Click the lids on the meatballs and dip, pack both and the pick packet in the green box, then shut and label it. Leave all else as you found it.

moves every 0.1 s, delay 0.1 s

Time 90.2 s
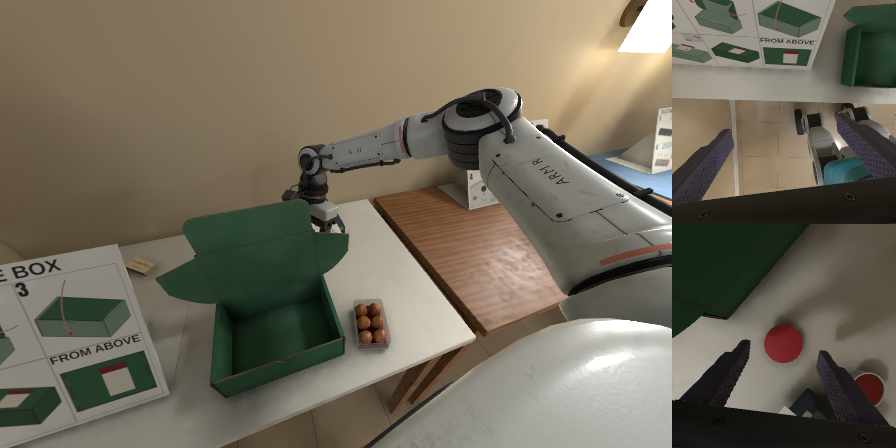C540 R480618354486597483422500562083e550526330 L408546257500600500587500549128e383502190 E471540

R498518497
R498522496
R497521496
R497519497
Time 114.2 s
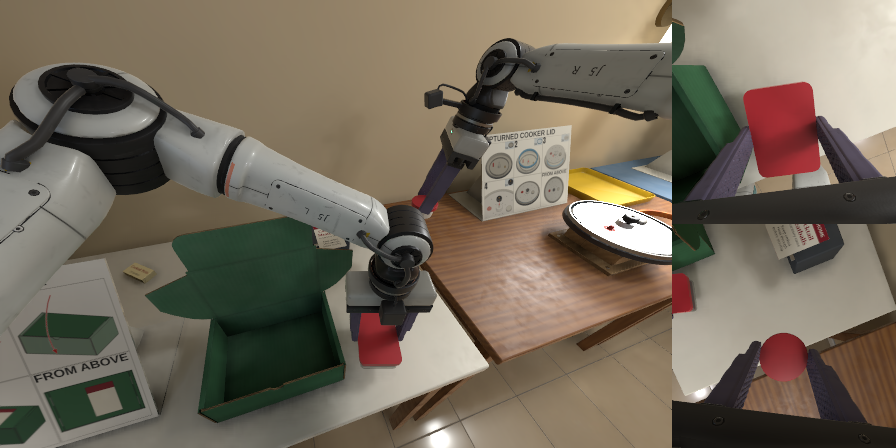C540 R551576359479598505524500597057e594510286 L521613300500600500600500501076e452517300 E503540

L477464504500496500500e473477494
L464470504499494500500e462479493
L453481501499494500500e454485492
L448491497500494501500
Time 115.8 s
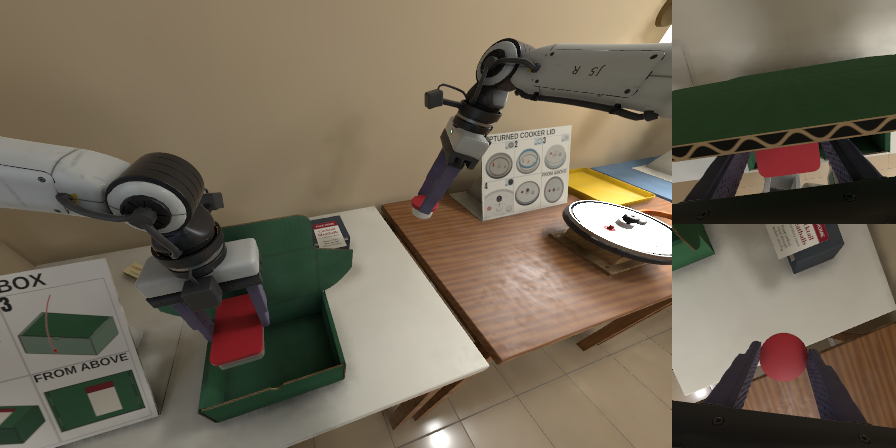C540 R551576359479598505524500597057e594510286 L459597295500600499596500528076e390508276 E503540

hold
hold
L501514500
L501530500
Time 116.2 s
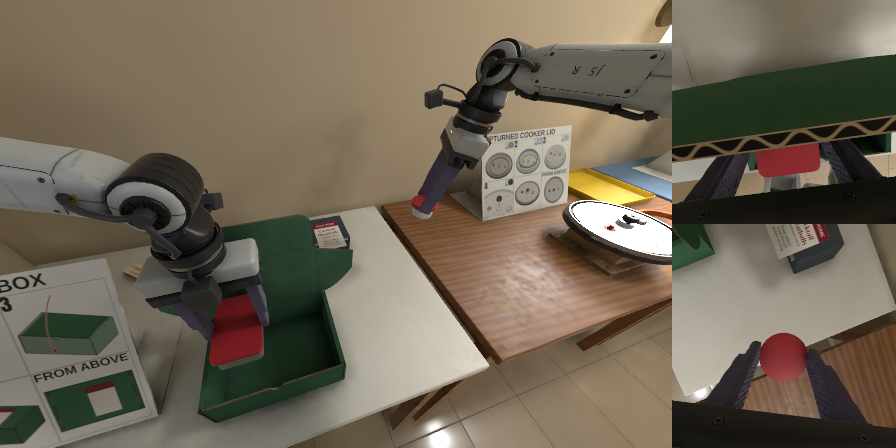C540 R551576359479598505524500597057e594510286 L459597296500600500596500528076e390508276 E503540

L500540499
L500542499
L500539499e504523513
L500533500e501524510
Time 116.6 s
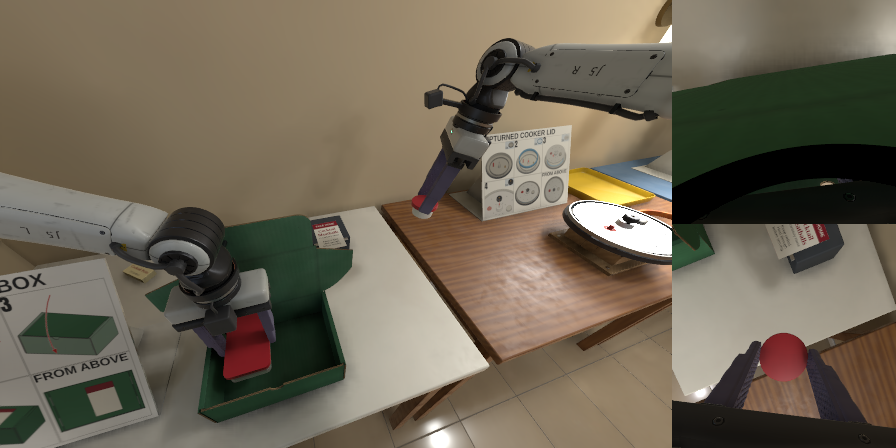C540 R551576359479598505524500597057e594510286 L459615295500600499596500528076e392515282 E503540

L500525500
L500517500501500500510
L500508500
hold
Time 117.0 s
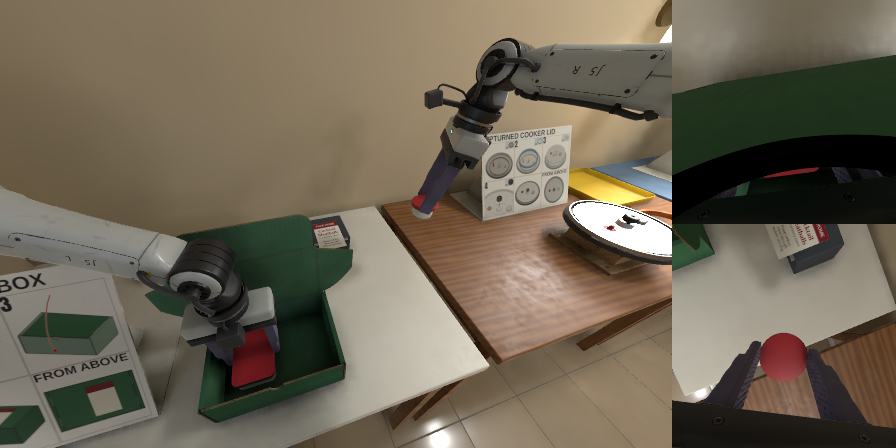C540 R551575359479598505524500597057e594510286 L459625295500600500596500528076e393523286 E503540

hold
hold
hold
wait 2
L500486500
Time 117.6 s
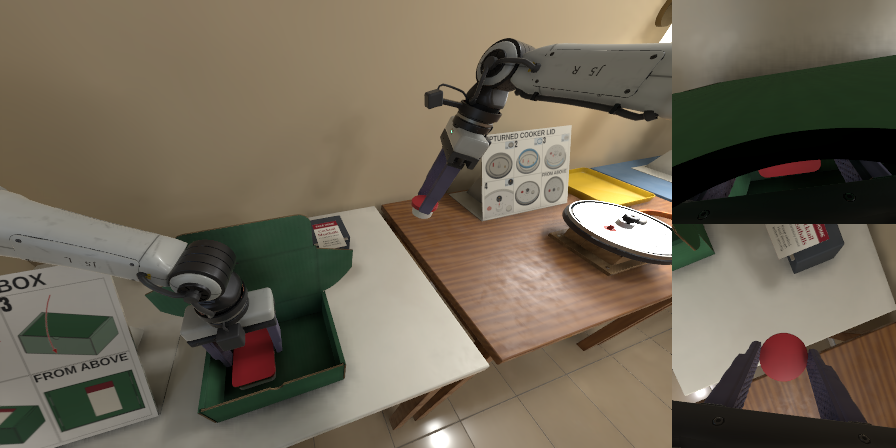C540 R551576359479598505524500597057e594510286 L459625295500600500596500528086e393523286 E503540

L500470500
L500457500
L500450500e494477485
L499447500499499500500e494475483
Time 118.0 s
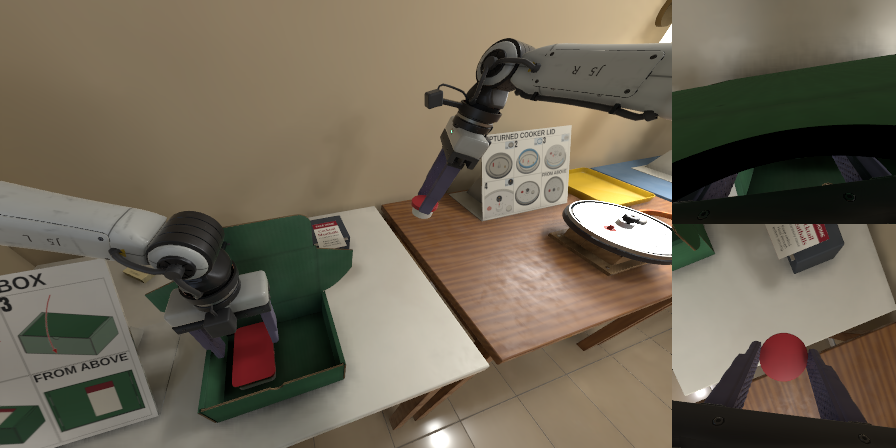C540 R551576359479598505524500597057e594510286 L459611295500600501596500528086e390518282 E503540

L497446501499498500497
L492445501500497501500
L488444501500496502500
L485444502500495502497e493483479
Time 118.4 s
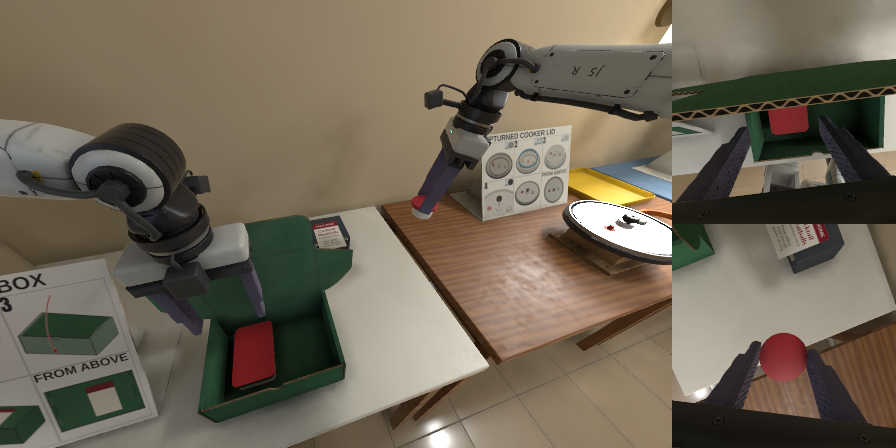C540 R551576359479598505524500597057e594510286 L457587295500600501595500531083e387509274 E503540

L483444503500494502497e494483479
L481445504500493502500e495486482
L478447506501493502497e497489485
L472452512501491503500e497492487
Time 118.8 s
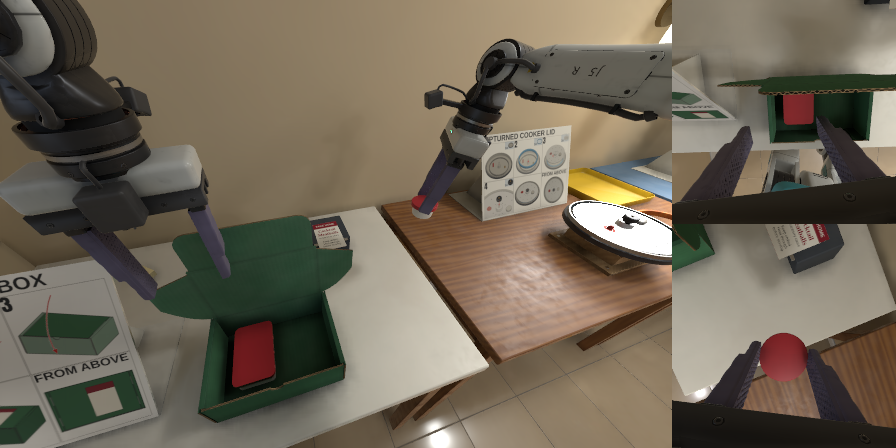C540 R551576359479598505524500597057e594511286 L449563297497600501592502540077e383503265 E503540

L467458518501489503496e497495489
L461472523501488503500e496500492
L456487528502487504496e494505495
L455504531502487504500e492510498
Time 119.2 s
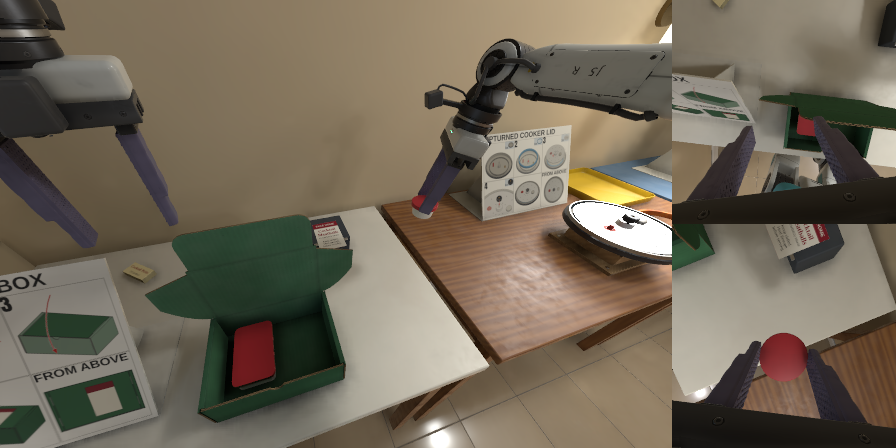C540 R551576359479598505524500597057e594510286 L434547305494600503584504554069e381501260 E503540

L455517533503487504497e492514500
L457527532503488504500e491516499
L460534530503489503497
L461538528503490503500
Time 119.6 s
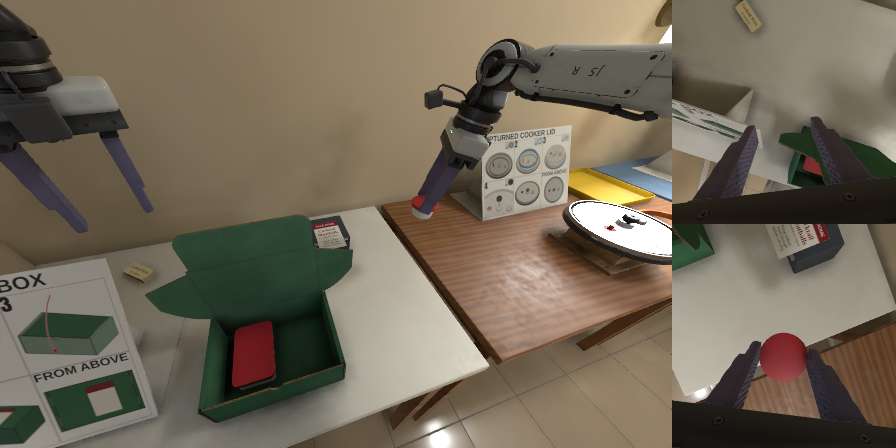C540 R551576359479598505524500597057e594510286 L416555318489599504573505568063e378507259 E503540

L462540527503490503500
L463542526503490503500
L464544525503491503497
L464545523503491503500e497513503
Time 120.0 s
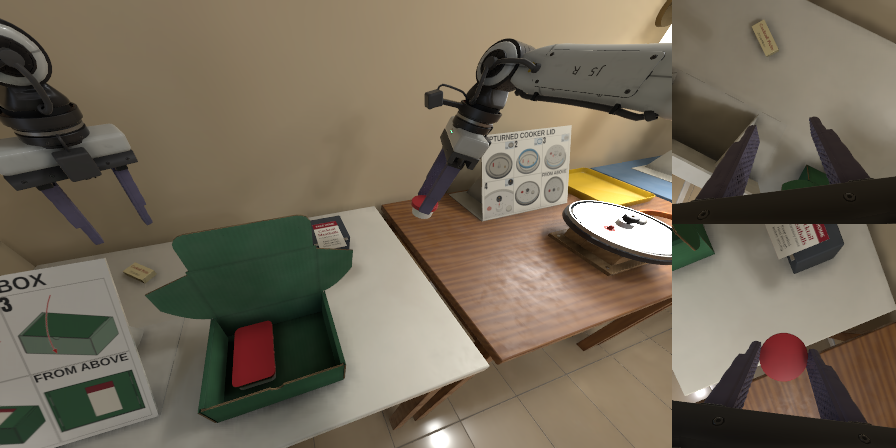C540 R551576359479598505524500597057e594510286 L400572329485599505562505578060e375514260 E503540

L463544522503491502500
L463544521504492502500e497519505
L463546520503492502500e498520506
L463546519503492502500
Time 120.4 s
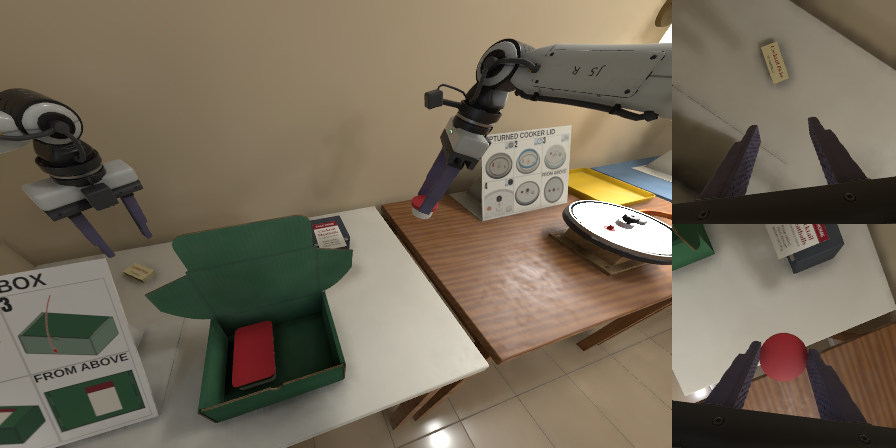C540 R551576359479598505524500597057e594510286 L385591338482598507551504586060e374521262 E503540

L463545518503492503500
L464543517504493503500
L467540515504494502500
L473532511503495502500
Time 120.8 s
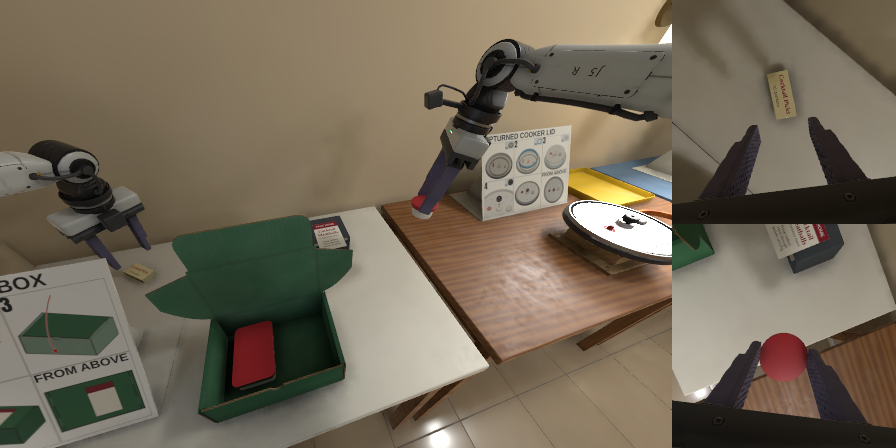C540 R551576359479598505524500597057e594510286 L370610345479597508541501591060e375528266 E503540

L481522508502496502500
L490512505
hold
hold
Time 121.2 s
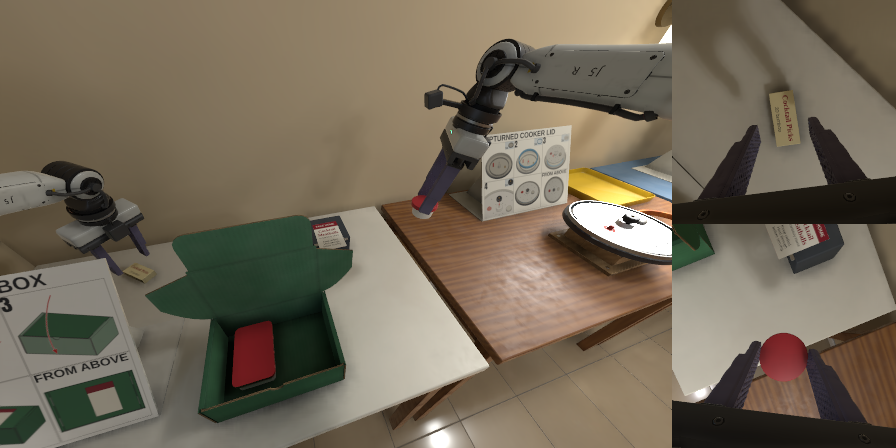C540 R551576359479598505524500597057e594510286 L363618348477597509537500593060e377532270 E503540

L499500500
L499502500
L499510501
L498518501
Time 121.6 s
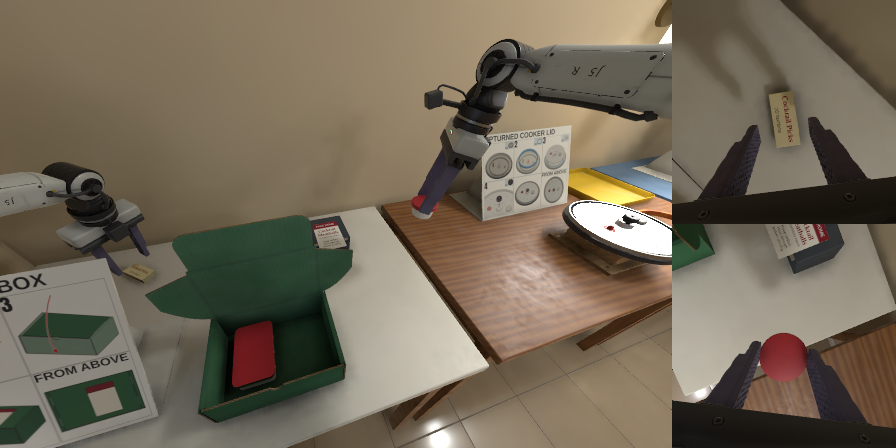C540 R551576359479598505524500597057e594510286 L363619349477597509537500593060e377532270 E503540

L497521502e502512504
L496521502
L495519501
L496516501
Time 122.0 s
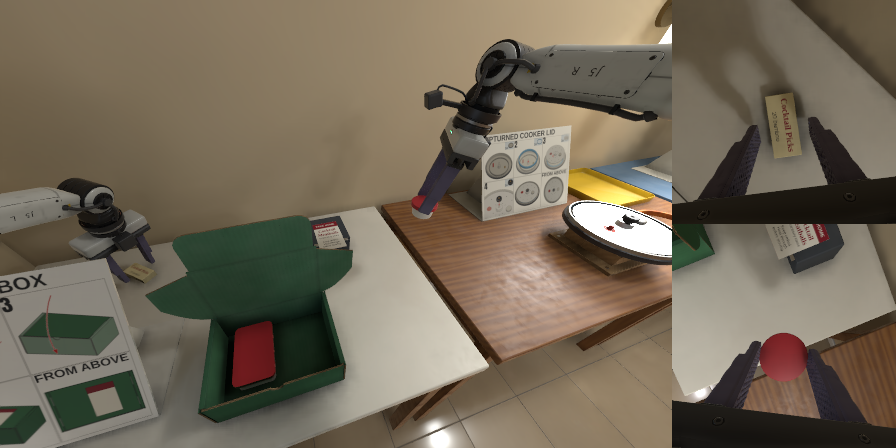C540 R551576359479598505524500597057e594510286 L361628349477597509537500593060e378536272 E503540

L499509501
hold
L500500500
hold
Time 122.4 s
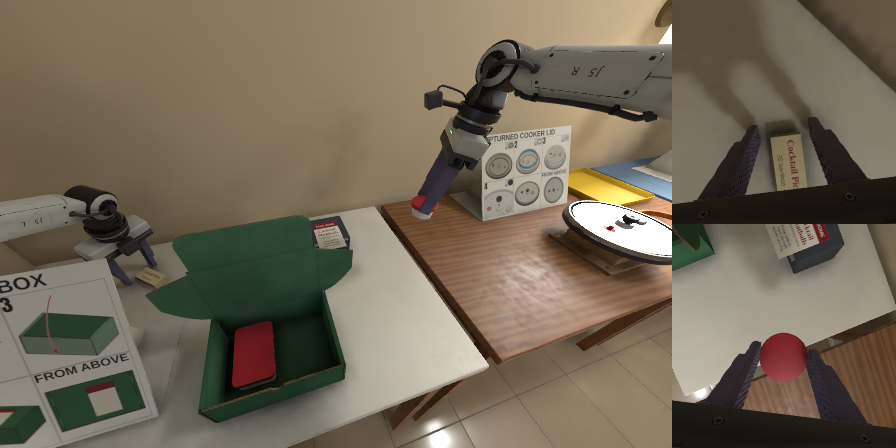C540 R551576359479598505524500597057e594510286 L361631350477597509537500593060e379538273 E503540

hold
hold
L510498496498500495500
L520496493496500490500
L522497492495500489500
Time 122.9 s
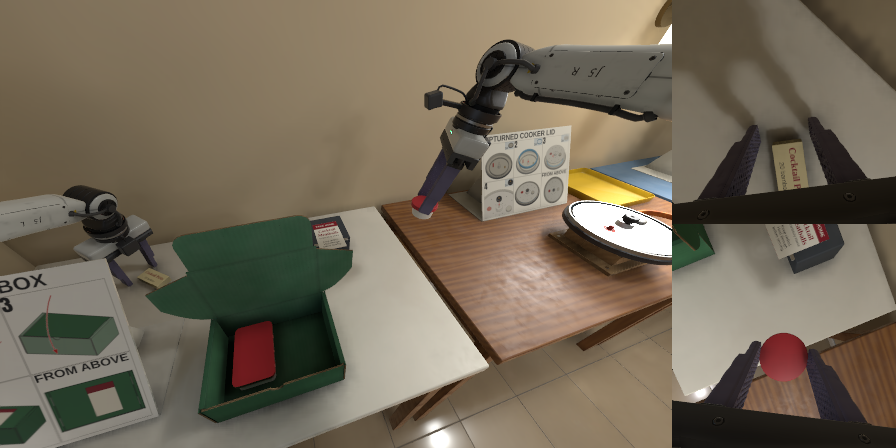C540 R551576359479598505524500597057e594511286 L362631349480598508537500593060e378538273 E503540

L520501492496500489500
L519504493496500490500
L516505493496500492500
L511503497498500495500
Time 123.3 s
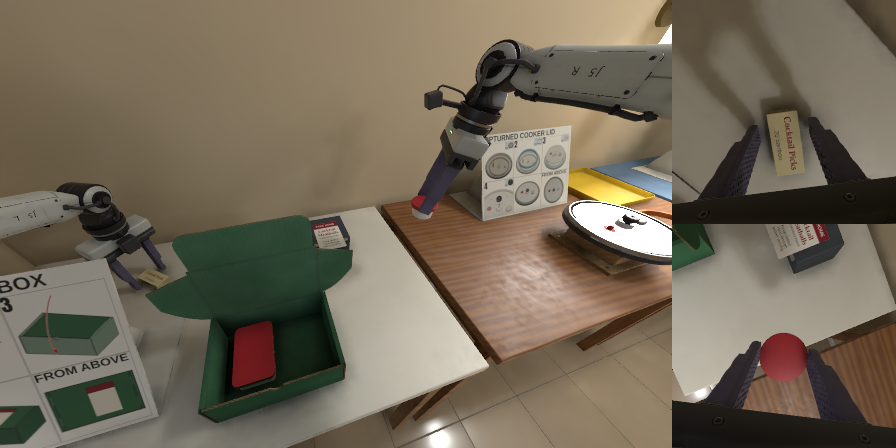C540 R551576359479598505524500597057e594511286 L371631345495600502537500593060e378539273 E503540

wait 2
L500500500
L500500500500500500460
L500500500500500500460
L500500500500500500460
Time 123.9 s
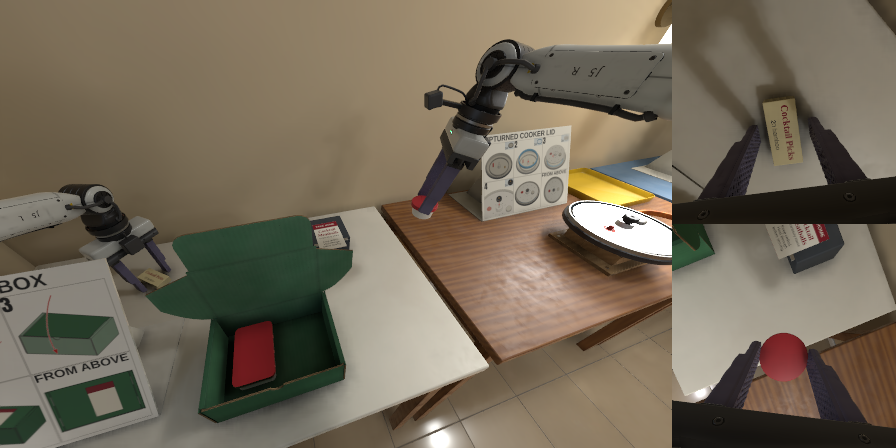C540 R551576359479598505524500597057e594510286 L374632345500600500537500593060e379540274 E503540

hold
L500500500500500500460
L500500500500500500490
L500500500500500500490
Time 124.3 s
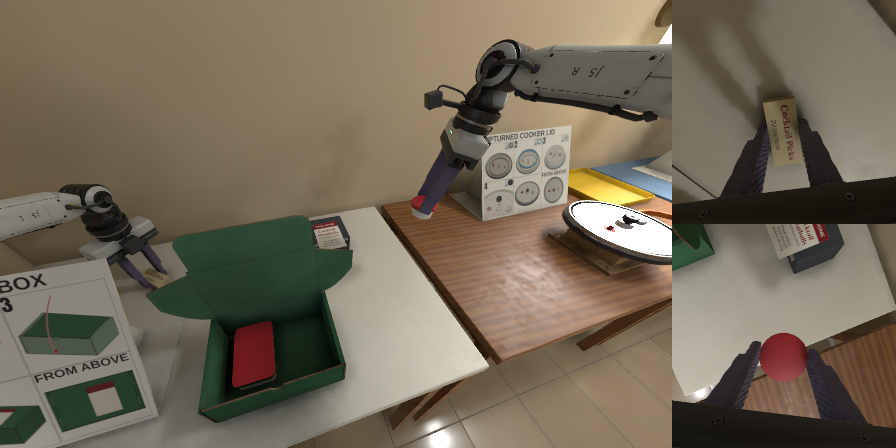C540 R551576359479598505524500597057e594510286 L374632345500600500537500593034e379540274 E503540

L500500500500500500490
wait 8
R501500499502491499500 L500487500
R501500497504482498500 L501473499
R501500495506474497500 L505465498
R501500495508468497500 L510463497500499500500
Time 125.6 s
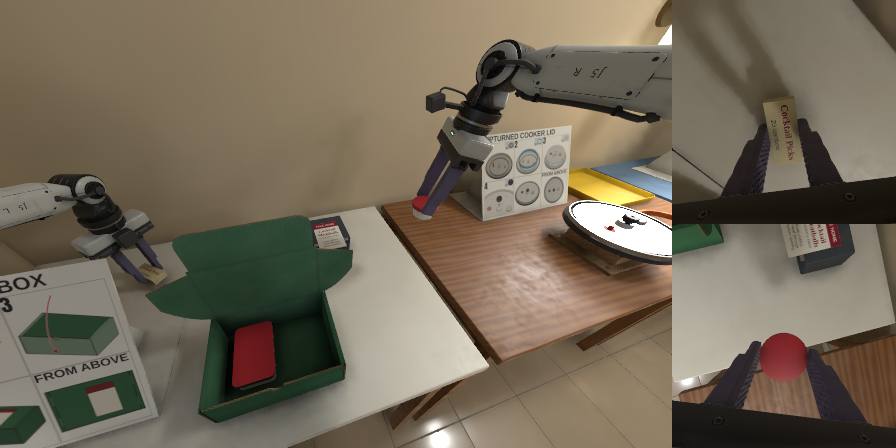C540 R552576358480598505506496600057e595511285 L374624344500600500537500593034e378538272 E503540

R502500495508465497500 L520461494500498500500
R503500495508465496500 L531461491499497500500e496483491
R502500494508464496500 L537462489499497499500e498483494
R502499494507464496500 L539462489499496499500
